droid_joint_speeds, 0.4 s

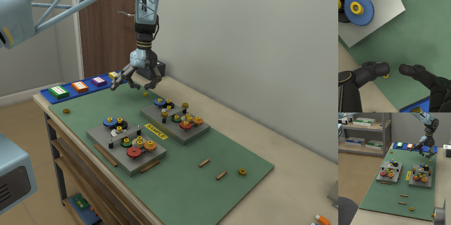R joints 3 66 34 73 -40 59 -96, 823 200 76, -9 -7 -99, -71 71 1, 16, tips 0 -21 158, 30 125 157, 0 18 160, -30 125 157. Torso joints 555. Camera 47 -420 596, 72 44 -54, 57 -82 10

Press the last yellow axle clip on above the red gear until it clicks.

[-0.17, 0.30, -0.03, -0.59, 0.06, 0.20, -0.06, 0.90, 0.000, 0.000, 0.000, 0.000, 0.000, 0.000, 0.000, 0.000, 0.000, 0.000, 0.000, 0.000, 0.001]
